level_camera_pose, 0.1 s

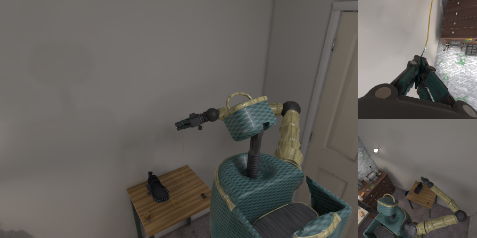R -38 697 1288, -94 34 6, -10 -9 -99, 1. Camera 1313, -2 45 89, 100 5 0
R490674572406534506490491401001

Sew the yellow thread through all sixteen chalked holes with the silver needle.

R490684572407536512485496401000
